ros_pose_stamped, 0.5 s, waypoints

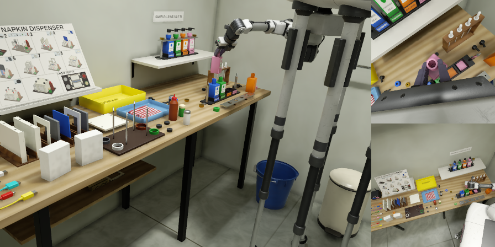R 658 248 256, 64 12 -76, 18 -98 0, 24. Base. Camera -1061 1085 581, 86 -34 -38, -33 -94 8
pose: {position: {x: 0.6580, y: 0.2478, z: 0.2564}, orientation: {x: -0.934, y: -0.086, z: -0.346, w: 0.033}}
gripper: {position: 0.0236}
base: {forward: 0.0000, left: 0.0000, turn_left: 0.000}

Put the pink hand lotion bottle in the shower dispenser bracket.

pose: {position: {x: 0.6545, y: 0.1298, z: 0.2521}, orientation: {x: -0.934, y: -0.005, z: -0.357, w: 0.001}}
gripper: {position: 0.0197}
base: {forward: 0.0000, left: -0.0001, turn_left: 0.000}
